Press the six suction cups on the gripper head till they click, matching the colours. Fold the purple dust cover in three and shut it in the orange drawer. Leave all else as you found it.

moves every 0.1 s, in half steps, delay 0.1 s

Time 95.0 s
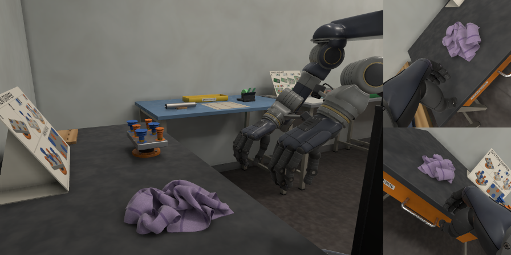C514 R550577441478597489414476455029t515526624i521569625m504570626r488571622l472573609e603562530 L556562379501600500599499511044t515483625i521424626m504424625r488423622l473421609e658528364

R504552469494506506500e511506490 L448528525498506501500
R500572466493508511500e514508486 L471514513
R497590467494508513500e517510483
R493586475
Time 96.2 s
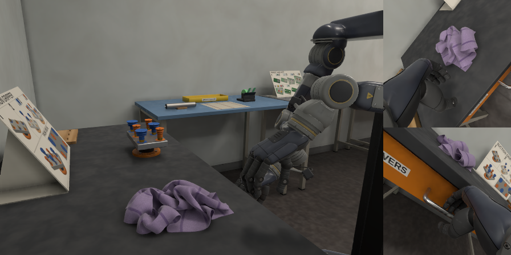C514 R546611429468594486415465462030t515523624i521570625m504567625r488571622l472573609e608565523 L546568383500600500600500507044t515483625i521424626m504424625r488423622l473421609e648528369

Rt500504501i500495500m500497501l500495500
Rt500504500i500495500m500496500r500495500l500495500
Rt500504500i500495500m500495500r500494500l500495500
Rt500505500i500495500m500495500r500495500l501495500
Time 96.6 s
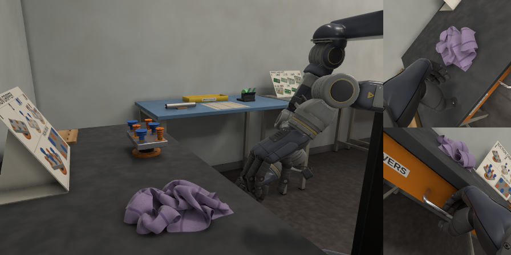C514 R546611429468594486415465462022t515527624i521565625m504563625r488565622l472568609e607564523 L546567383500600500600500507044t515483625i521424626m504424625r488423622l473421609e648528369

Ri500495500m500495500r500494500l501495500
Rt500504500i500494500m500495500r500494500l500495500
Rt500505500i500494500m500495500r500494500l500495500
Rt500505500i500494500m500495500r500494500l500495500
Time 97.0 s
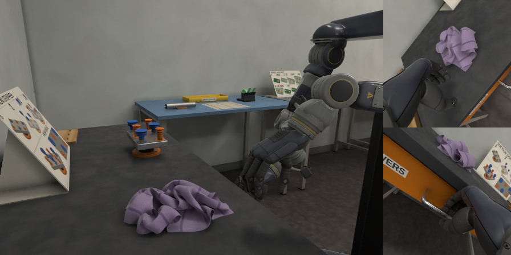C514 R545610429468594486414465462011t515531624i521559626m504557626r488558622l472562609e607564523 L546567383500600500600500507044t515483625i521424626m504424625r488423622l473421609e648528369

Rt500505500i500494500m500500499r500500499l500495500
Rt500505500i500494500m500501499l500495500
Rt500507498i500496498m500496498r500497499l500492500
Rt502519493i499489495m500492498r500497499
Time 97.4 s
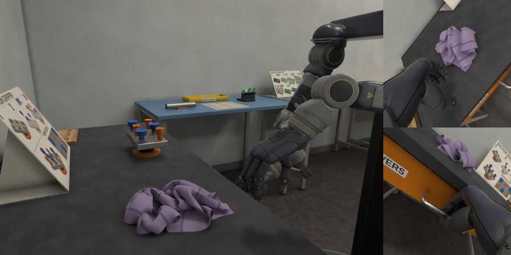C514 R545610429469594486414466462005t515536625i521555627m504556625r488558622l472555609e607564523 L546567383500600500600500507044t515483625i521424626m504424625r488423622l473421609e648528369

Rt503530485i498482490m500488495r500495498
Rt504533483i498482491r501494498l502497499
Rt504533483i499482492m501490495r501495498l502496498
hold
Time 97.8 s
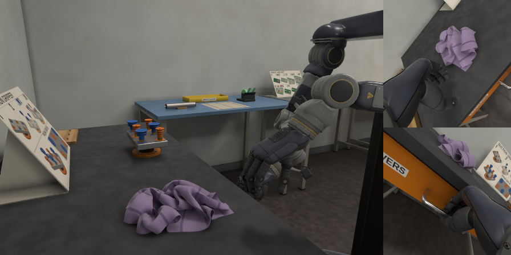C514 R545610429468594487415466461000t515538624i521552625m503552625r488556621l472553610e607564523 L546567383500600500600500507044t515483625i521424626m504424625r488423622l473421609e648528369

L501498504
Rl502496499
hold
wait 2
R519496510497502497500
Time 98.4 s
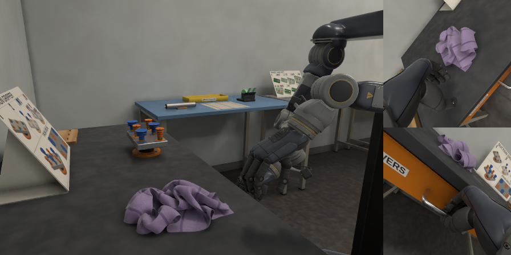C514 R545610429468594487415466461000t515538624i520552625m504552625r488556621l472553610e607564523 L546567383500600500600500507044t515483625i521424626m504424625r488423622l473421609e648528369

R539496520499502496500
R564496530500502494500e546518526
R579496537500502494500e566522529
R585496539499502492500
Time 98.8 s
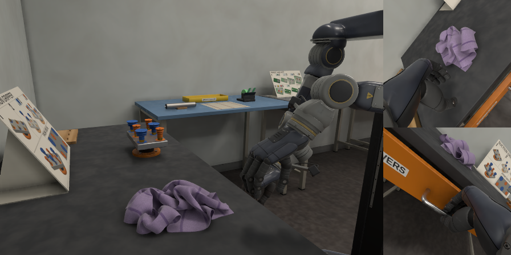C514 R555610434471595488414468460000t516538624i520553625m504552625r488556621l472553610e613567526 L546567383500600500600500507044t515483625i521424626m504424625r488423622l473421609e648528369

R585498539501502491500
R577496536499502492500
R569494530499502492500e661502473
R569494530500502494500t503532484m501492496r500497499e649484471
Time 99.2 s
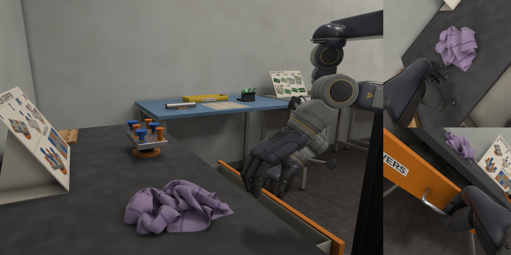C514 R572610441476596489412474460000t515538624i520552625m504552625r488556621l472553610e639571529 L546567383500600500600500507044t515483625i521424626m504424625r488423622l473421609e648528369

R579496535500502494500
R585496539499502492500
R586496539499502492500
R578496538500502494500
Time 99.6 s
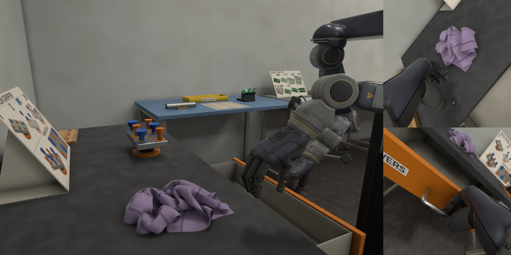C514 R589610449480598491411478460000t515538624i520552625m505552625r488556622l472553610e669566526 L546567383500600500600500507044t515483625i521424626m504424625r488423622l473421609e648528369

R565496532500504494500
R549496525500504494500
R537496519498502494500
R524496513
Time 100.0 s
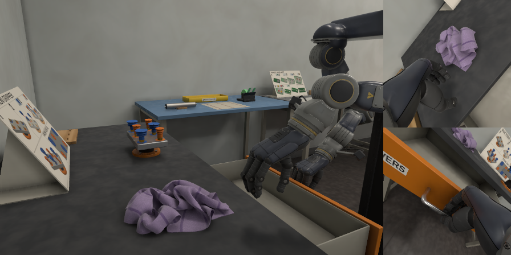C514 R602610455483598493410481460000t515538624i520552625m505552625r488556622l472553610e683557529 L546567383500600500600500507044t515483625i521424626m504424625r488423622l473421609e648528369

R512496509499502496500
hold
Rl501495498
hold
R501496504t501517493i500491496m500496498r500498499l501497499
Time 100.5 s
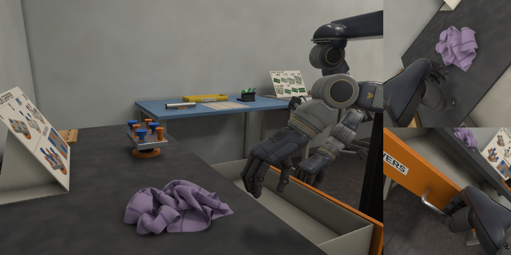C514 R604610456484598493410482460000t515538624i520552625m505551625r488556622l472553610e686556531 L546567383500600500600500507044t515483625i521424626m504424625r488423622l473421609e648528369

R504496505t501500500i500500501m500501500r500500501l501500500
R506496504t500499500i500502500m500502500r500502500l500501500
R508496504t500498500i500502500m500503500r500503500l500503500
R508498505t500497500i500505500m500503499r500504499l500503500
R508498505t500492500i500509500m500510500r500505499l500512500
